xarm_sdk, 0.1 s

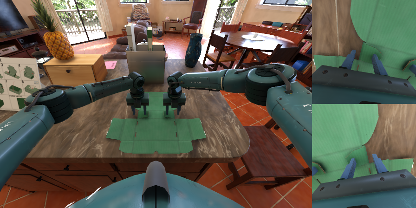R 561 -95 27, -1 -3 -100, -1 -100 3, 50. L 563 93 25, 0 2 -100, 2 -100 -2, 50. Base. Head 0 43. Camera 113 0 510, 73 0 -68, 0 -100 0
right.set_servo_cartesian([560.6, -94.5, 27.1, 178.3, 0.3, -0.4])
right.set_gripper_position(389)
left.set_servo_cartesian([562.7, 93.3, 25.3, -178.8, -0.1, 1.0])
left.set_gripper_position(383)
base.move(0.0, 0.0, 0.0)
head.move(0.0, 43.1)

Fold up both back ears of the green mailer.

right.set_servo_cartesian([560.5, -99.5, 37.1, 178.4, 0.2, -0.4])
left.set_servo_cartesian([562.7, 98.3, 36.3, -178.9, -0.3, 1.0])
head.move(0.1, 43.0)
